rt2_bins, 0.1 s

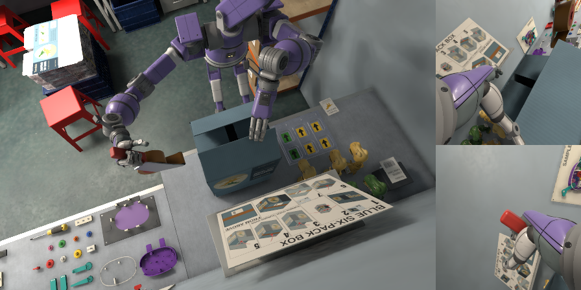R 646 -427 1401, 40 80 44, 91 -36 -18, 17, tips 3 9 124, 20 41 65, 6 40 64, -9 38 68. L 570 -26 1291, 0 0 -100, -89 45 0, 96, tips 15 36 106, 21 -129 107, 4 -130 108, -12 -131 105. Base. Camera 931 -192 2097, -35 1 -94, 22 97 -8

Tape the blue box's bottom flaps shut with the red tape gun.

0 129 132 122 128 128 128 209 128 128 128 128 128 128 128 128 128 128 128 128 129 127 114 128 128 129 0 128 128 128 128 128 128 128 128 128 128 128 128 128 128 128
